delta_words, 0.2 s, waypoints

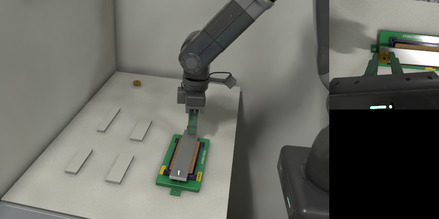R 91 512 804, 0 100 0, -4 0 -100, 25. Camera 566, 1 50 87, 100 -3 0

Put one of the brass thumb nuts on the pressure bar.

R left 1 cw 30 close 15
